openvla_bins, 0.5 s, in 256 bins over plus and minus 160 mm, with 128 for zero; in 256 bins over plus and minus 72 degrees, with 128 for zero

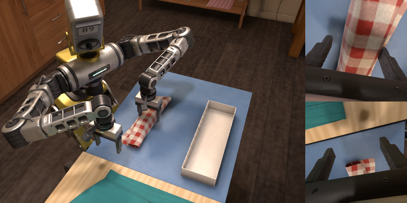R -166 167 1048, -1 73 69, -91 -28 29, 80. L -16 69 1287, 2 74 67, -91 -26 32, 81. Base. Camera 1726, 0 -74 -68

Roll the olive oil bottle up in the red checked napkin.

128 128 128 128 128 128 185 128 129 129 129 126 129 187 128 128 128
